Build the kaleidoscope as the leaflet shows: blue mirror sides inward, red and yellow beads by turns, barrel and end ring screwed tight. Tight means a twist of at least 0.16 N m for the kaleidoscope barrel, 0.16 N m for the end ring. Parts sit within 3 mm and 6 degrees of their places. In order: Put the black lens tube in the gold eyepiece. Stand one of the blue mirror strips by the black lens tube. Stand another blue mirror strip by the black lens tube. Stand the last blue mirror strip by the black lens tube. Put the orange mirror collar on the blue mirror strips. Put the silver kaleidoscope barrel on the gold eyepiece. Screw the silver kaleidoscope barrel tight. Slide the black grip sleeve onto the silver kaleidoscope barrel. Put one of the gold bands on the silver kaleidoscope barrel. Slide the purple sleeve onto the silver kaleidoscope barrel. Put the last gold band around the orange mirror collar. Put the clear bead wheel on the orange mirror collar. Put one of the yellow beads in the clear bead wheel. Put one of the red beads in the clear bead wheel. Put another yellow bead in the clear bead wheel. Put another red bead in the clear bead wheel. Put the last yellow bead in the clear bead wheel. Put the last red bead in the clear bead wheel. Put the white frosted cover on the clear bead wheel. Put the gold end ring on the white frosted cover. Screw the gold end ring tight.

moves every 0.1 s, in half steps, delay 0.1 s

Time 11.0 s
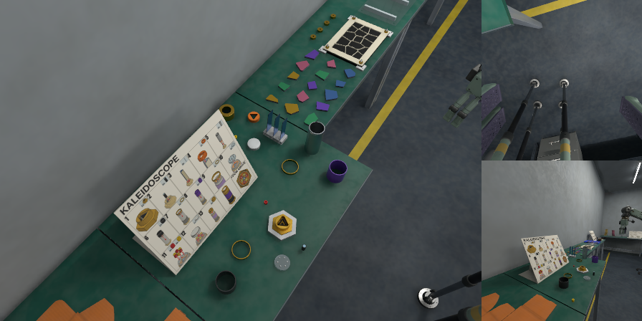C559 R655700410500600500579500561120e736674388

hold
Re498512511
Re493530528
Re488540538
Re489532529
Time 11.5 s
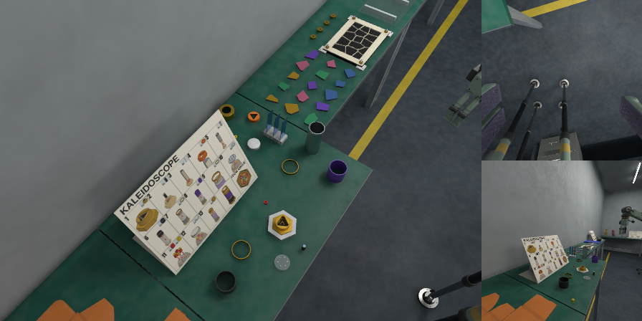C559 R656700410500600500579500561120e735677391

hold
hold
hold
hold
B505501503
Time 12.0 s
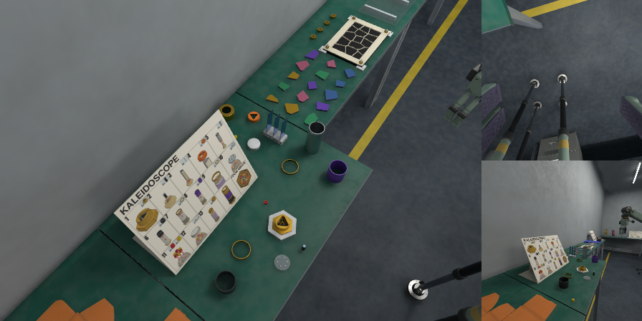C559 R655700410500600500579500561120e734681395

B516502511
B530505521
B543507531
B553509538
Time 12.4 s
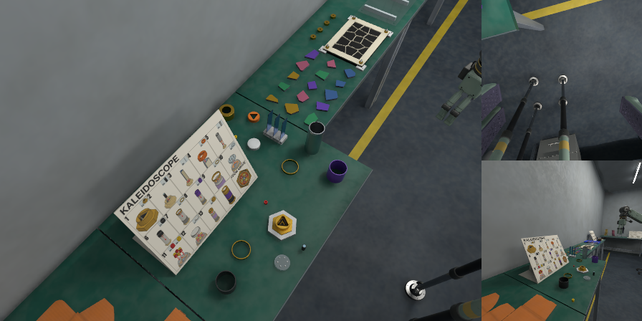C559 R648700412500600500577500564120e726681400

B559510542
B560511542
B559511542
B554509539
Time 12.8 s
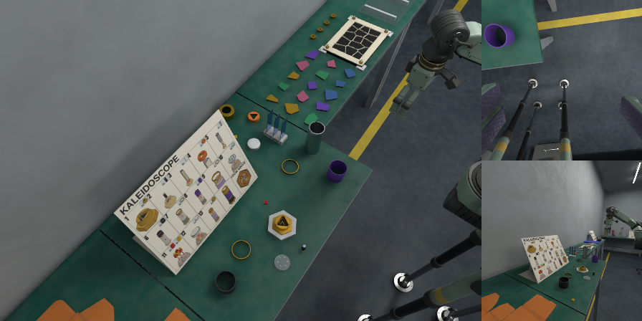C559 R614700421500600500569500572120e694681417

B545507532
B535506525
B521504515
hold
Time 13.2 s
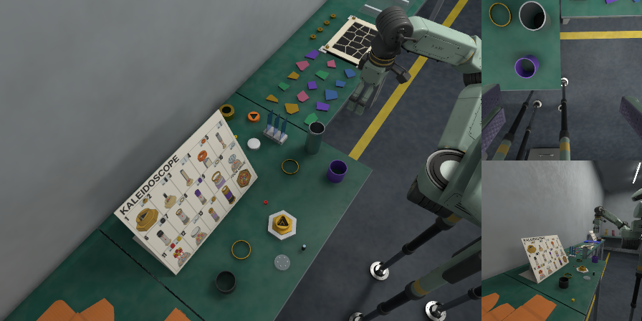C559 R586700424500600500561500579120e666681428

hold
hold
hold
hold
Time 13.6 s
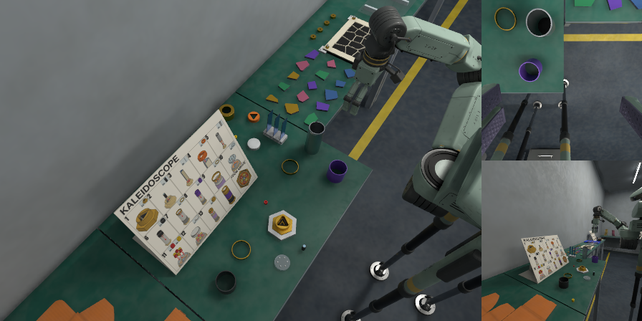C559 R584700424500600500561500579120e664681429

hold
R495506486500500500460e505484490
R485518469500500500460e508468479
R471532442500500500460e499468484
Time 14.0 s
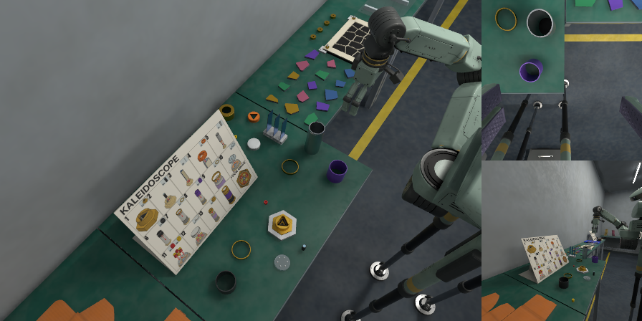C559 R584700423500600500561500580119e664680428

R462542423500500500460e482476497
R455550411500500500460e459490517
R452554406498500502460
R450558402498498502460e434490525
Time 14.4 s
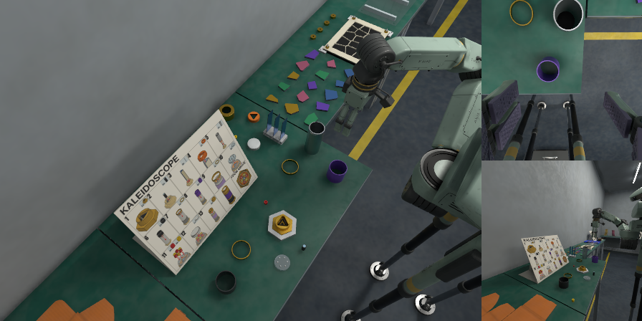C559 R576709408501600501561499579088e660675427

R450558402500498500460e411502537
R450558404498500500460e389520545
R450560402498500502467e373528542
R450562400e358532536
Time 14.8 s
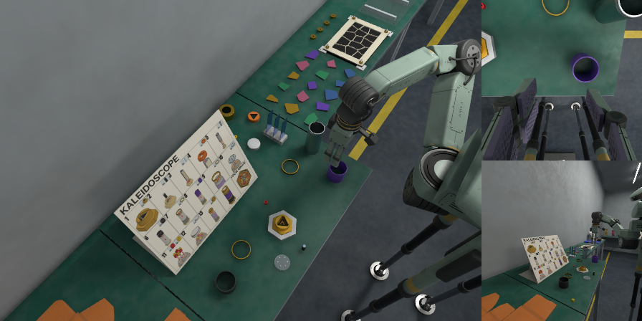C559 R566721387501600501560499580051e641674434

R452560402e349538522
R452562400e346536507
R456562401e351530488
R458564399e359518471
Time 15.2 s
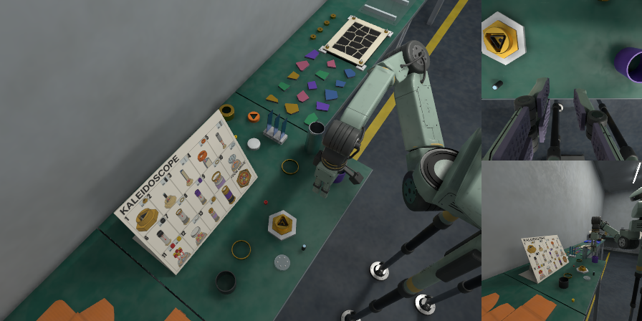C559 R556735366501600501560499580027e610680438

R460564401498498502500e360532461
R462562405e370534452
R467558414
R477544434
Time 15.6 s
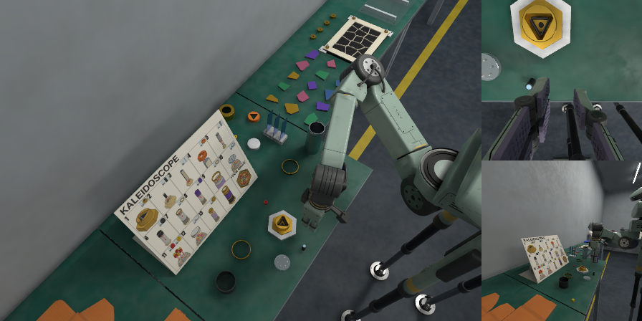C559 R548748345501600501560499580027e580686429

R486528457
R492514479
hold
hold
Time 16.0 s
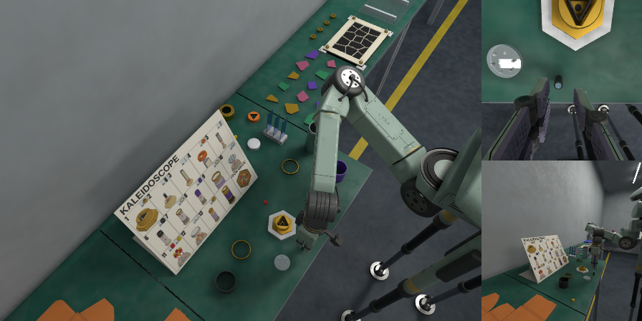C559 R545755335500600501560499580027e568687422

hold
R498508500
R498518498
R498530498
